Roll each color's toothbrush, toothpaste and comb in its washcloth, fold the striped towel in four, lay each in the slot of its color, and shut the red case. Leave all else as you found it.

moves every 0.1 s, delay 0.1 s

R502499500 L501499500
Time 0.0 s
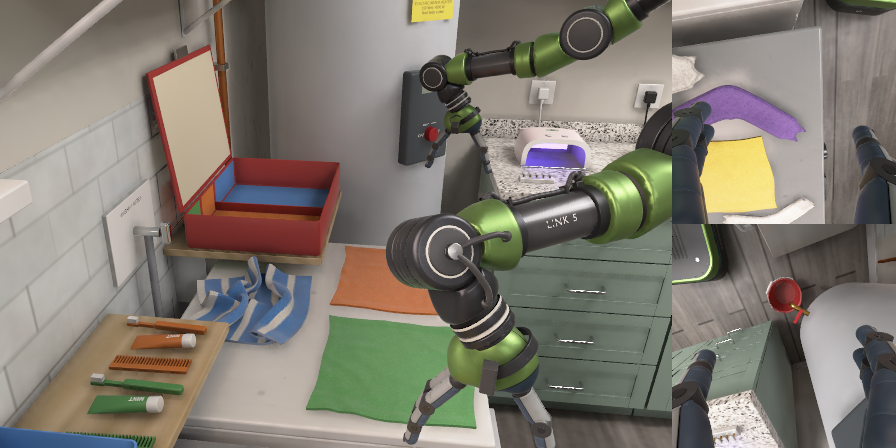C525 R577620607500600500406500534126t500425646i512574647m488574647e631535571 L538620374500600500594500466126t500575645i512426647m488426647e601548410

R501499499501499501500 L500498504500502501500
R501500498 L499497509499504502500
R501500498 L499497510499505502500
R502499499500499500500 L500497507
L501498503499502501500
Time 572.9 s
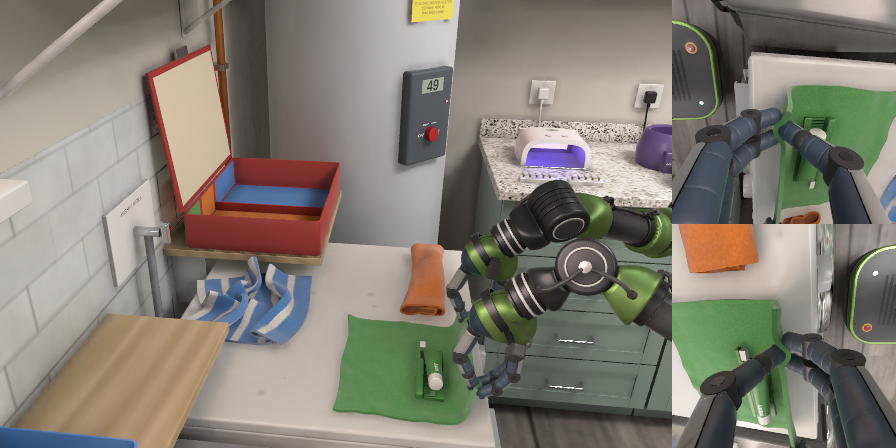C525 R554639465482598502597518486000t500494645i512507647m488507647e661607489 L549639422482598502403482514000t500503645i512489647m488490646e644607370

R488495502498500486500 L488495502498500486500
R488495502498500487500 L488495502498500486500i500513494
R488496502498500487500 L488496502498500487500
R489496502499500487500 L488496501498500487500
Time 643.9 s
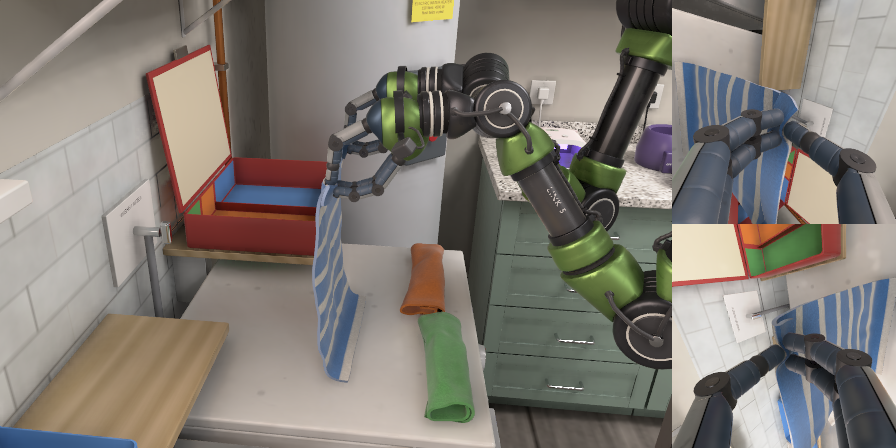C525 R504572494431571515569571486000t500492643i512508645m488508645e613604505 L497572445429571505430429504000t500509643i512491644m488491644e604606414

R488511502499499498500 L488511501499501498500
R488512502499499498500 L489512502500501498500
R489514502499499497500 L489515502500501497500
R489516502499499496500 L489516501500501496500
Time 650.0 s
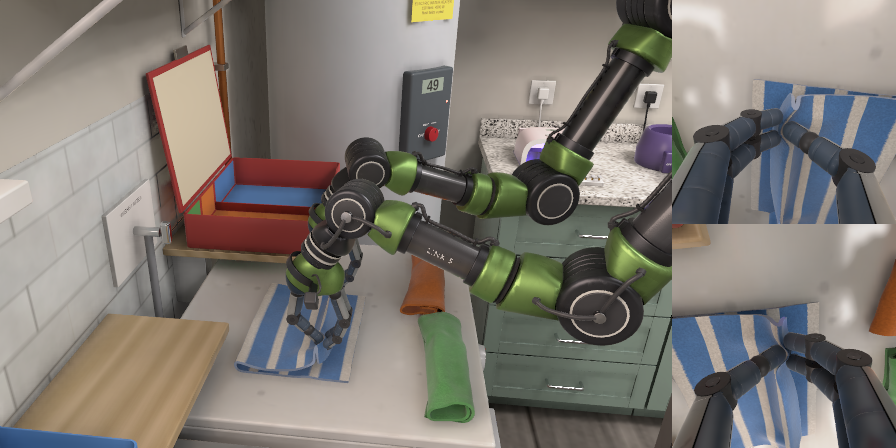C525 R501640496511599498598489486000t500493643i512508645m488508646e597599507 L494640448511599499402511514000t500508642i512490645m488491645e585599418

R510510499500500497500 L510510499
R509509499 L508508499500500498500
L506506499
L503502499500500499500
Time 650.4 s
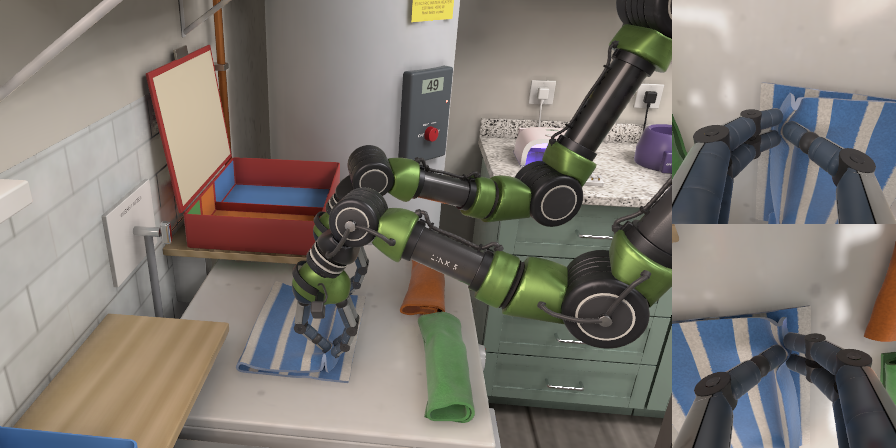C525 R504643496513599498598487486000t500493643i512508645m488509646e598599508 L497643448513599498402514514000t500507642i512490645m488491645e587600417

hold
L501499500
hold
hold
R499500500 L498500500
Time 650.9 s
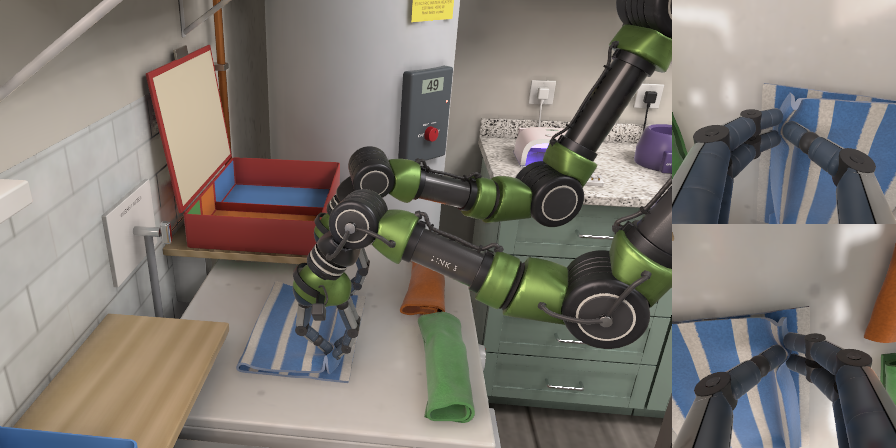C525 R504643496513599498598487486000t500493643i512508645m488509646e598599508 L497643448514599498402514514000t500507642i512490645m488491645e587600417

R496501500 L495500499500500501500
R494502500500499501500 L493501499500500502500
R493502500 L494502499
R494502500500500502500 L495503500500500503500
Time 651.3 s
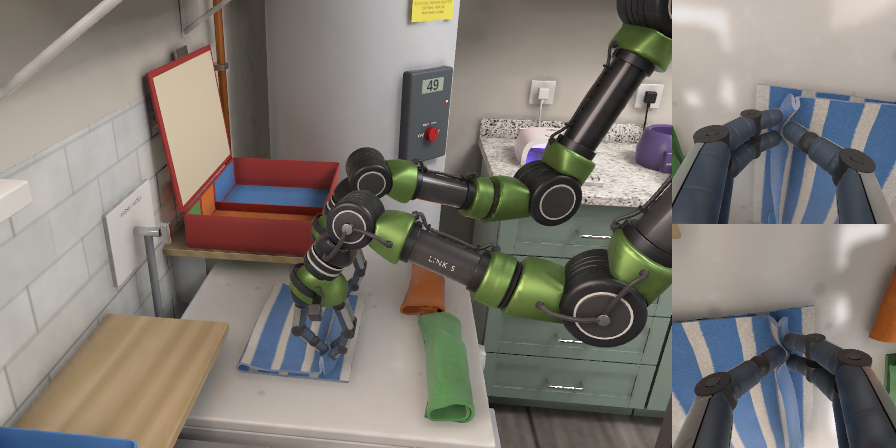C525 R502644496513599498598487487000t500493643i512508645m488509646e597599508 L495644447513599498402513514000t500507642i512490645m488491645e586600417

R496502500500500502500 L495502500
R497503500500500503500 L496502500500500503500
R498504500501500503500 L497503501501500503500
R498504501501500503500 L498504501501500504500
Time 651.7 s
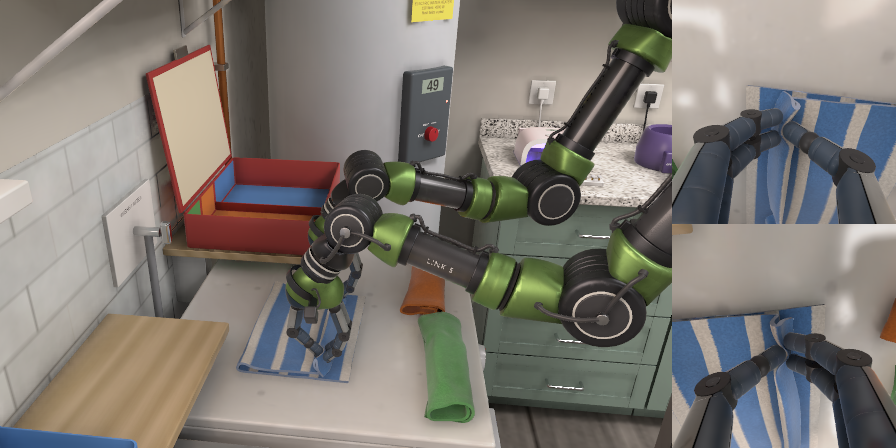C525 R500645496510599498599490487000t500493643i512508645m488508646e597599507 L493645447509600499401510514000t500508642i512490645m488491645e586600417

R498504501501500504500 L499505500501500504500
R499505501500500504500 L499505500500500504500
R500505500500500504500 L500505500500500504500
R500503500500500503500
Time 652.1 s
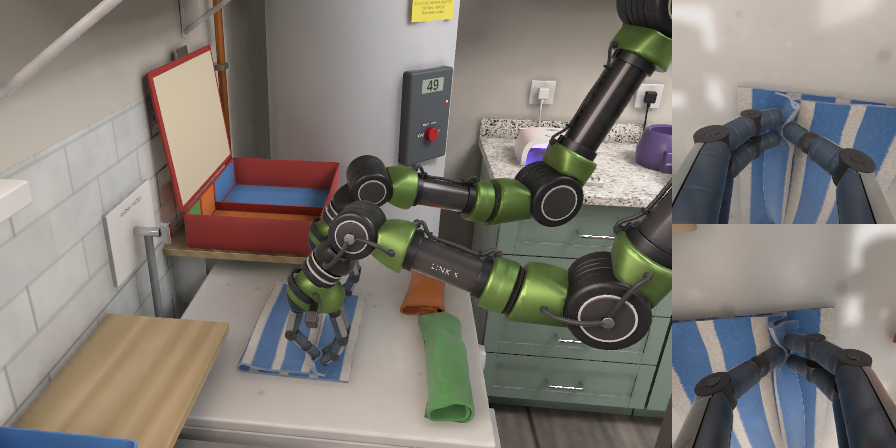C525 R499647496506600499599494487000t500493643i512508645m488508646e598600508 L492647448505600499401505514000t500508642i512490645m488491645e588600417

hold
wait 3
R501500500
R501501500 L500500500
hold
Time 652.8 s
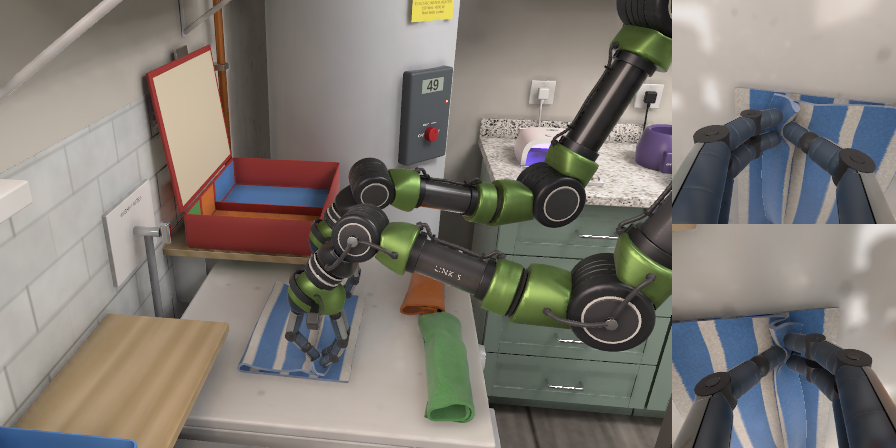C525 R499647496504600499599496487000t500493643i512508645m488508646e599600508 L492647448504600499401504514000t500508642i512490645m488491645e588601417

hold
hold
R500494500500500501500 L500494499500500501500
R499488500 L499487499
R498482500501500502500 L498482500501500502500
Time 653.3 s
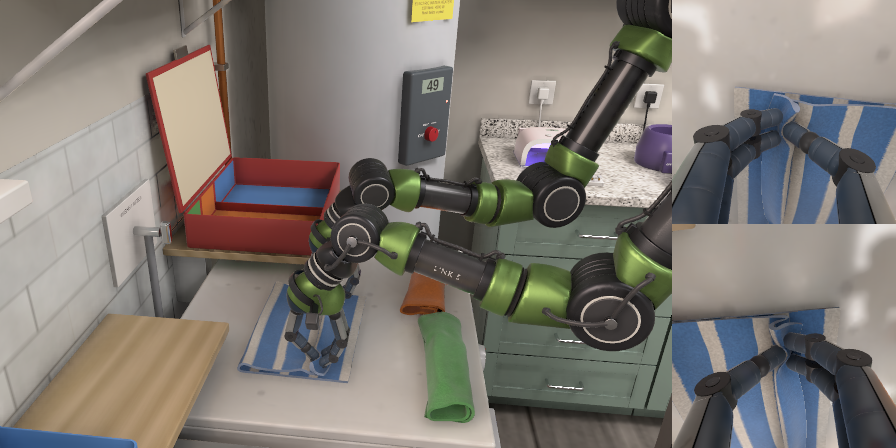C525 R499647496504600499599496487000t500493643i512508645m488508646e599600508 L492646448503600499401503514000t500508642i512490645m488491645e588601417

R496480501501501502500 L496480501501500502500
R495480501501501503500 L495481501501500502500
R493480501501500503500 L493480500500500503500
R490480501501500504500 L491480500500500504500
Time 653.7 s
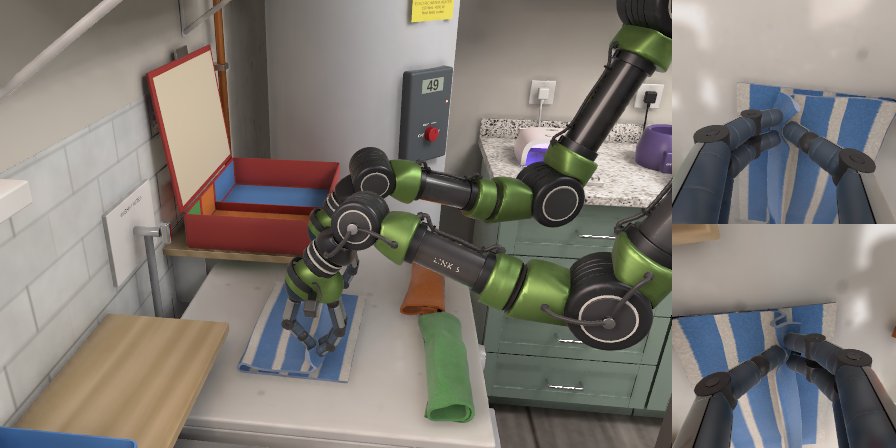C525 R497640496501600500599499486000t500493643i512508645m488508646e598599507 L490640448501600500401501514000t500508642i512490645m488491645e587600417

R488478501501500504500 L489479501500500504500
R484478502500500505500 L485478502501500505500
R482478503501500505500 L482478502501500505500
R479478503501500506500 L479477502501500506500
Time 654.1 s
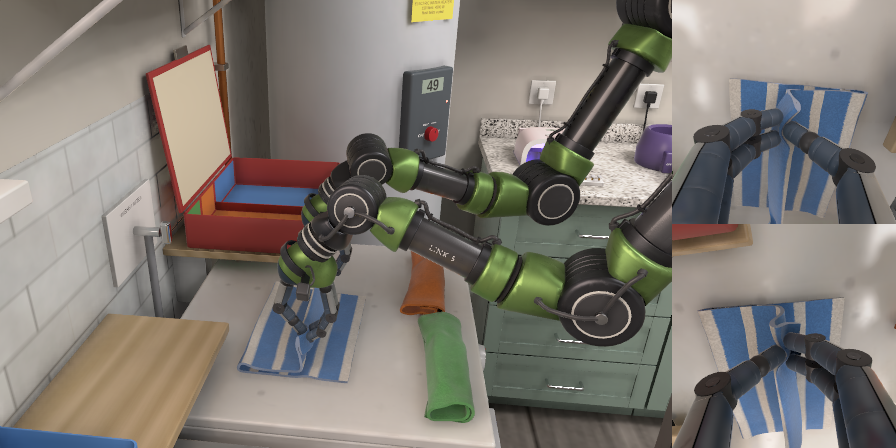C525 R492633497496600501599504486000t500493643i512508645m488508646e594598507 L485633448496600501401496514000t500508642i512491645m488491645e584599418

R478478503501500507500 L477478503501500506500
R478479503501500507500 L477479503501500507500
R479480503501500506500 L479481503501500507500
R480482502501500506500 L481482502501500506500t500490496
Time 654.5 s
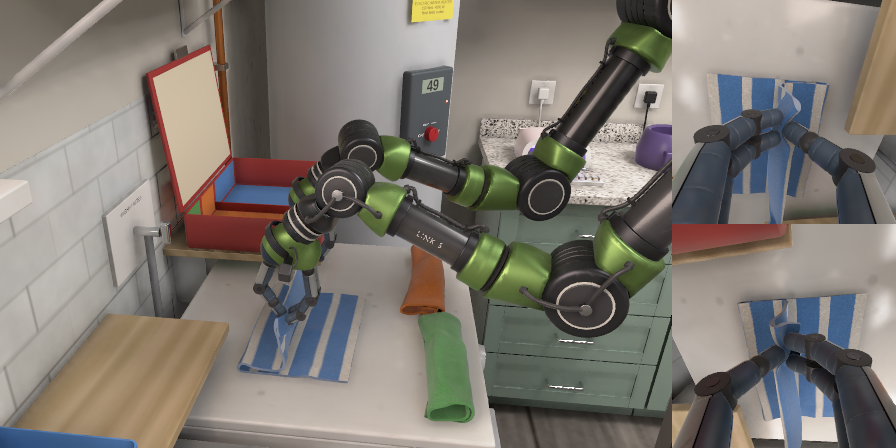C525 R484626498488599502598512486000t500493643i512508645m488508646e590595507 L477626449489599502402488514000t500508643i512491645m488491645e579596419

R481483502501500506500 L481483502501500506500
R482484502501500506500 L481483502501500506500
R481484503500500506500 L481484503500500506500m500509497
R482485503500500505500 L483485502500500505500i500509497
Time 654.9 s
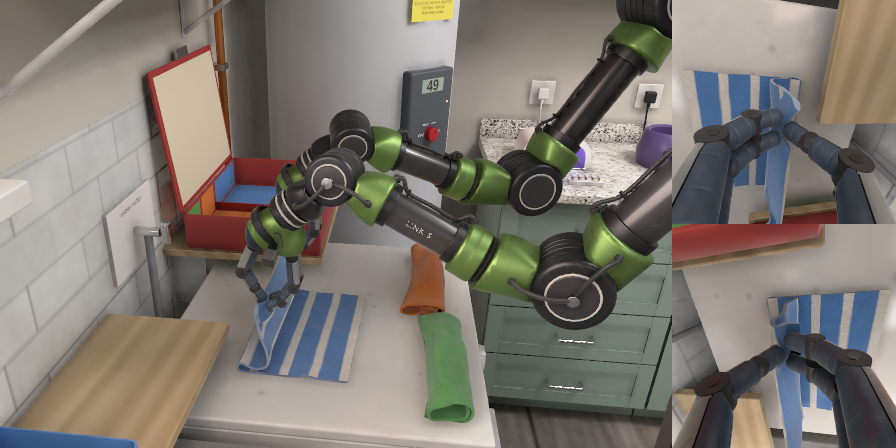C525 R476620499482598503597519487000t500493643i512508645m488508645e586593506 L470620450481598503403481514000t500508643i512491645m488491645e575594420

R485487502500500505500 L485487502500500505500
R489489502501500504500 L489489501501500504500
R493493501 L493493501501500503500t500489495
R498497501 L498497500m500509496
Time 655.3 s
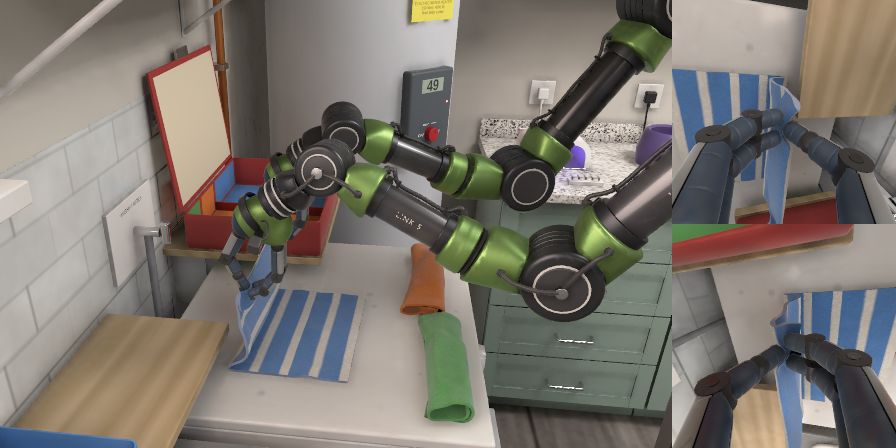C525 R471616500477597503596524487000t500493643i512508645m488508645e583591506 L464616451477597503404476513000t500508643i512491645m488491645e573592421

R502502500500500499500 L502502500500500499500
R508508499499500497500 L507507499499500497500
R511512499499500495500 L511512499499500495500
R514516498499500494500 L514516499499500493500i500509496
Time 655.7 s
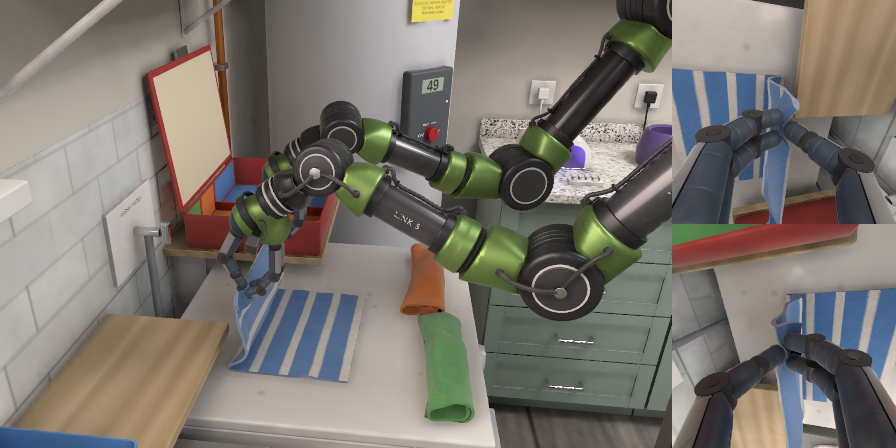C525 R471617499478598503597522487000t500493643i512508645m488508645e583591506 L465617451478597503403478514000t500508643i512491645m488491645e573592421

R516517498499500492500 L516518498499500492500
R517519498499500492500 L517518498499500492500
R518518498499500491500 L518519497499500492500
R519519498499500491500 L519519498499500491500
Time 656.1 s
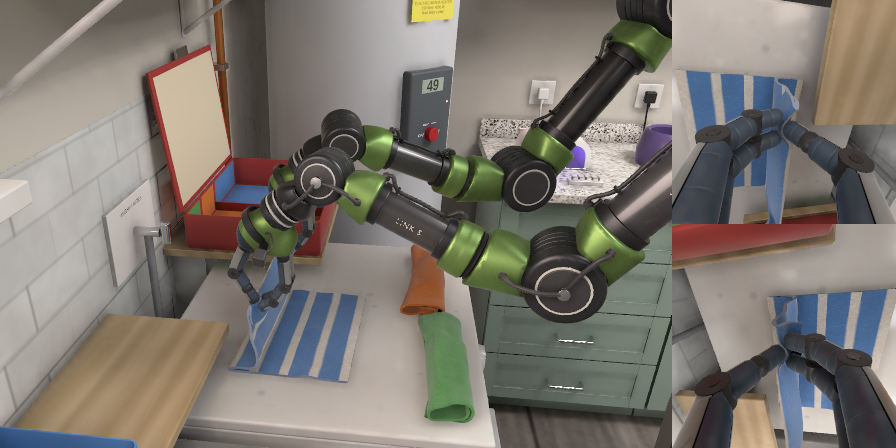C525 R477624499487599502598513486000t500493643i512508645m488508645e585592507 L470623450487599502402487514000t500508643i512491645m488491645e574593420

R520518497499500490500 L520519497499500490500
R521520497498500490500 L521519497498500489500
R522520497498500489500 L522520497498500489500
R522520498498500489500 L522519497498500489500
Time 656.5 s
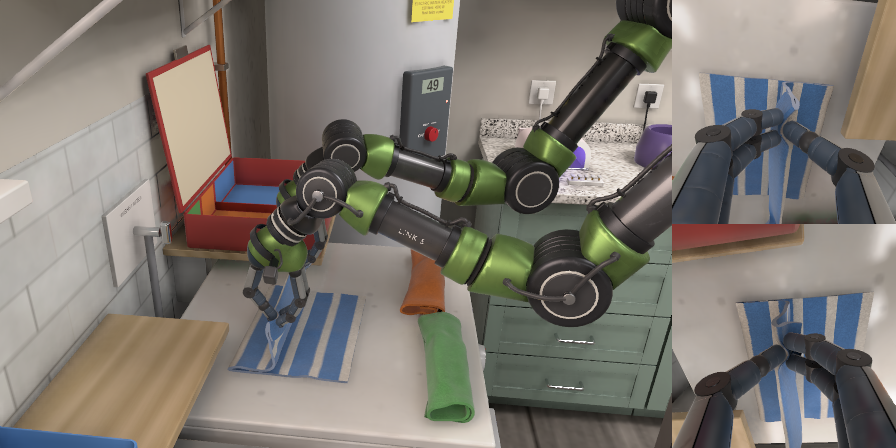C525 R484631498499600500599501486000t500493643i512508645m488508646e586593507 L477631449499600500401499514000t500508643i512491645m488491645e576594420

R521518498499500490500 L521518498499500490500
R519516498499500491500 L519516498499500491500
R518514497499500492500 L518515498499500492500
R516512498499500493500 L516513497499500493500
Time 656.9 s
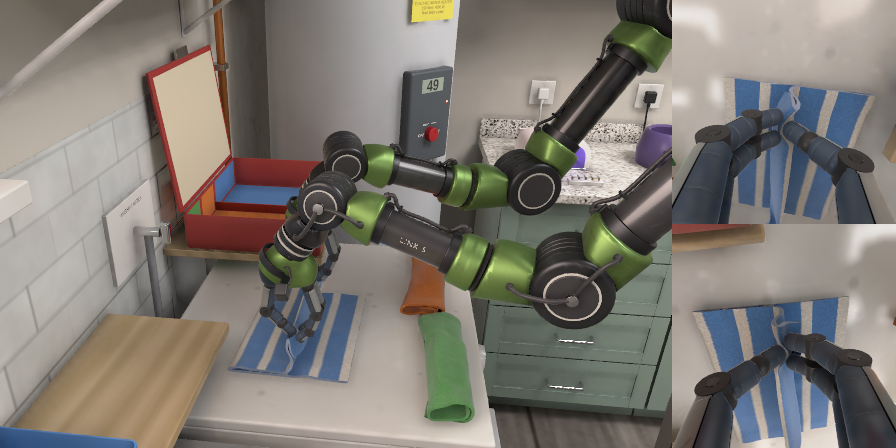C525 R491637497511599499598489486000t500493643i512508645m488508646e587593507 L484637448511599499402511514000t500507643i512491645m488491645e577595420

R515511498499500494500 L515511498499500494500
R513510498499500495500 L513510498499500495500
R512509499500500496500 L512508499499500495500
R508505499500500497500 L508505499
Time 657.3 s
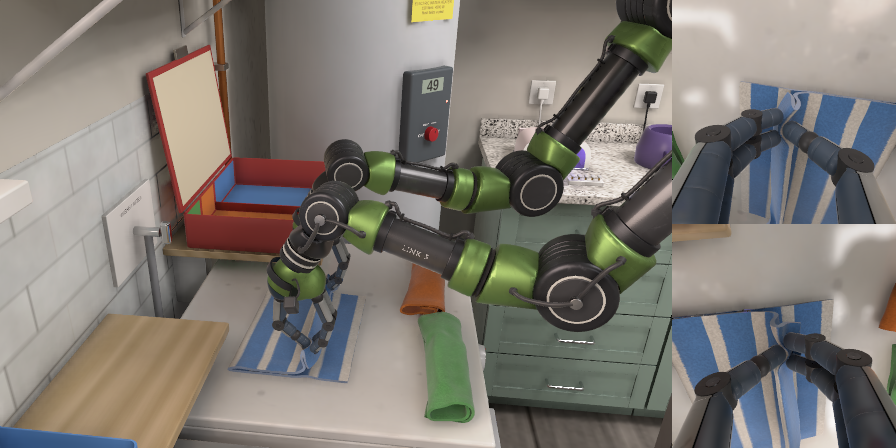C525 R496641496518598497597481487000t500493643i512508645m488508646e588594507 L489641447518598497403518514000t500507643i512491646m488491645e578595419

R505502500
hold
hold
hold
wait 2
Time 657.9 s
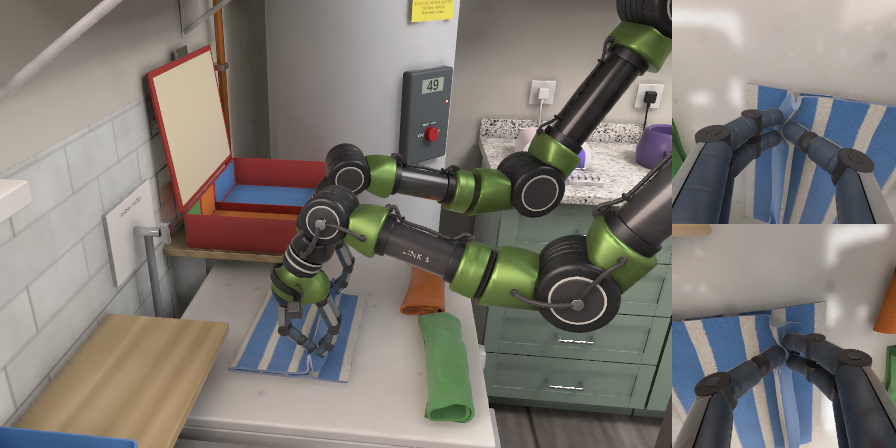C525 R497643496520598498597480487000t500493643i512508645m488508646e589594507 L491642447520598497403521514000t500507643i512491646m488491645e578595419

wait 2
R501501500500500501500 L500502500500500501500
R500504500500500502500 L498505500501500502500
R500506500 L498507500
R501506500500500502500 L498506500501500503500
R501505501500500503500 L499505500500500503500
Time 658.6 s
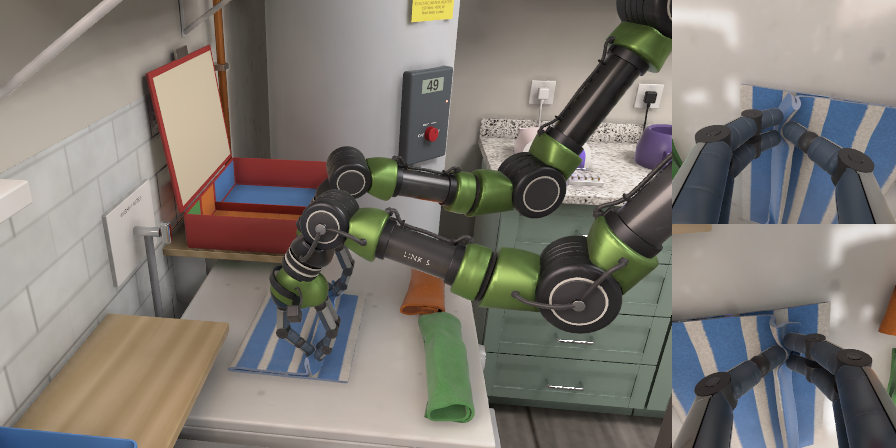C525 R497644496519598498597481487000t500493643i512508645m488508646e589595507 L489644447518598498403518514000t500507643i512491646m488491645e578596419

R501505501500500503500 L500505500500500503500
R501504501500500503500 L501505500500500503500
R502504500500500503500 L502504500500500503500
R503504500501500503500 L502504500500500504500
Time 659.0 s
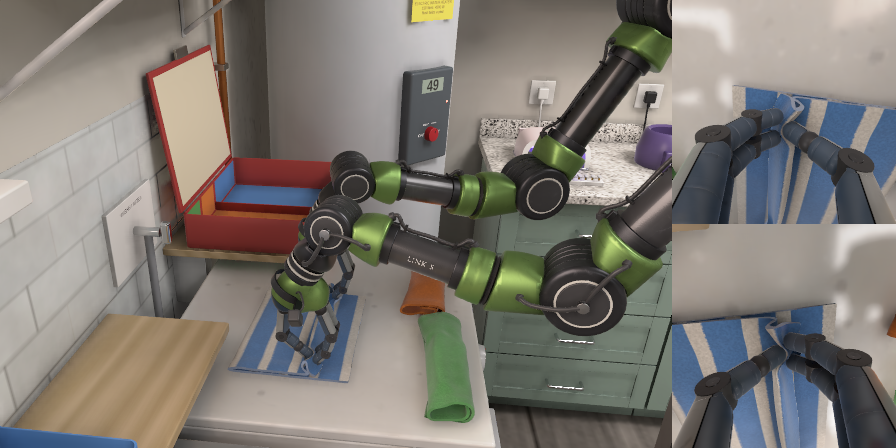C525 R497646496515599497598485486000t500493643i512508645m488508646e591596507 L489646448515599498402515514000t500507643i512491646m488491645e580597419

R504503500501500503500 L503503499
R505503499501500504500 L504503499501500504500
R506502499500500504500 L506503499
R508503499500500504500 L508503499501500504500
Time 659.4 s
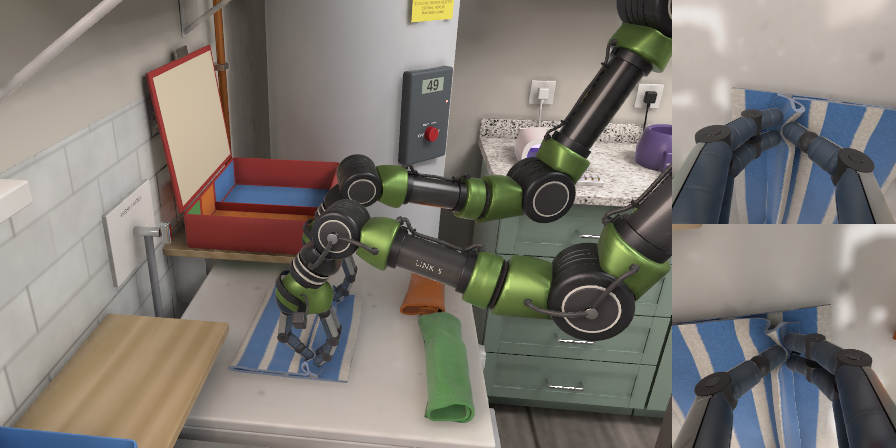C525 R498647496511599499598489486000t500493643i512508645m488508646e595598507 L490647447510599499402510514000t500507643i512491646m488491645e583598418

R510501499500500504500 L510503498500500504500
R511501499501500504500 L511503498500500504500
R511500499501500503500 L511501498500500503500
R509500499 L508500499
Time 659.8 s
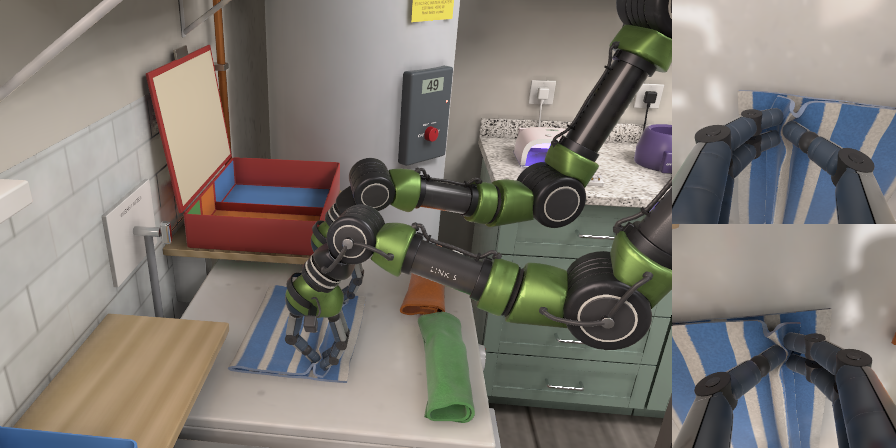C525 R501648496506600499599494486000t500493643i512508645m488508646e600600508 L493648447506600499401506514000t500507643i512491646m488491645e588601416

R505500500500500501500
hold
hold
hold
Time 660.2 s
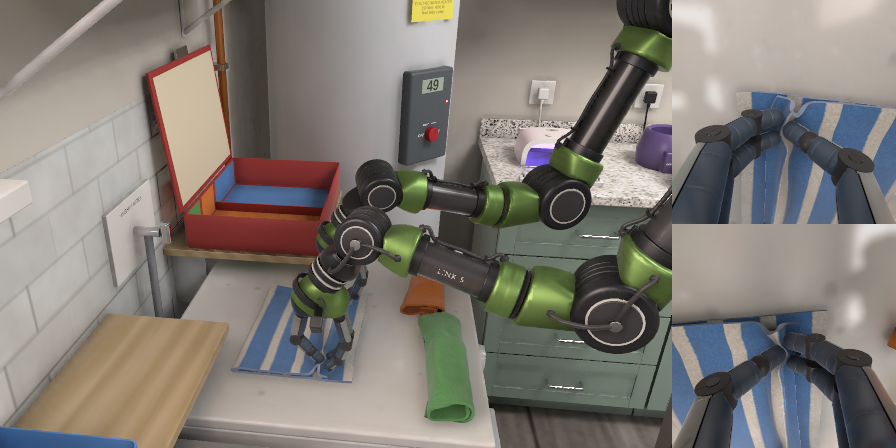C525 R502648496505600499599495486000t500493643i512508645m488508646e602601508 L494648447505600499401506514000t500507643i512491646m488491645e589601416

R502500500500500501500t500509496i500492497m500492496 L501500500501499502500t500491496i500508497m500509497
R502501500500500503500t500507497i500494498m500493497 L502500500501499503500t500492497i500507497m500508497
R502502499501500504500t500504499i500496499m500496499 L502501499501500504500t500495498i500505498m500505498
R502502500t500496501i500502500m500502500 L502501499500500504500t500503501i500499500m500499500
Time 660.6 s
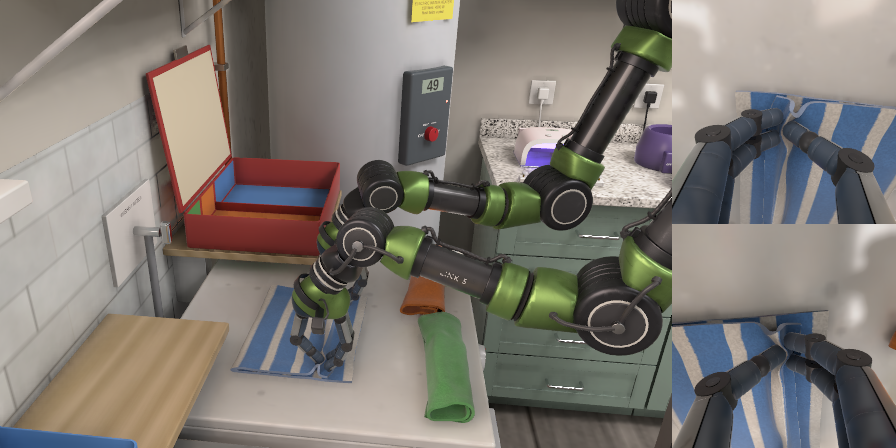C525 R502648496503600499599497486000t500493643i512508645m488508646e603602508 L494648447503600500401503513000t500508643i512491646m488491646e591602415

R502502500501500503500t500492502i500506501m500506501 L502501499500500503500t500508502i500495501m500495501
Rt500491502i500507501m500507501 L502501500500500502500t500510502i500493501m500493501
R502501499t500490502i500508501m500508501 L502501500t500510502i500492501m500492501
R503500499t500491501i500507501m500507501 Lt500509502i500493501m500492501
